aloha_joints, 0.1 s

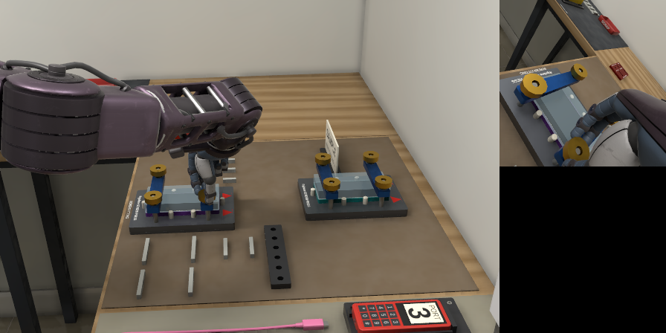R joints 89 64 -105 96 124 -57 -71, 449 -222 66, 0 0 -100, 4 100 0, 21, tips 13 22 104, 20 54 105, 5 57 105, -8 33 55, -18 33 50. Torso joints 619. Base. Camera 190 -968 537, 36 80 -48, 91 -42 -2
[1.545, 1.116, -1.825, 1.671, 2.160, -0.997, -1.236, 0.26, 0.013, 0.022, 0.104, 0.020, 0.054, 0.105, 0.005, 0.057, 0.105, -0.008, 0.033, 0.055, -0.018, 0.033, 0.050, 0.619, 0.000, 0.000, 0.000]

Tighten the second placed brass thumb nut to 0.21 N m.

[1.545, 1.116, -1.825, 1.670, 2.160, -0.998, -1.237, 0.05, 0.014, 0.046, 0.096, 0.018, 0.044, 0.102, 0.005, 0.044, 0.101, -0.008, 0.033, 0.053, -0.018, 0.033, 0.048, 0.619, 0.000, 0.000, 0.000]
